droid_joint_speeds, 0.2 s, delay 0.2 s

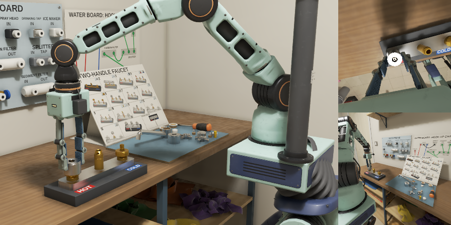R joints -61 42 -20 77 14 64 39, 416 438 104, 0 -1 -100, 1 -100 1, 46. Torso joints 272. Base. Camera -403 1182 467, 55 -81 -21, -82 -57 1

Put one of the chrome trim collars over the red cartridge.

[-0.05, 0.03, -0.08, 0.05, 0.08, -0.06, -0.05, 0.73, 0.000, 0.000, 0.000, 0.00]
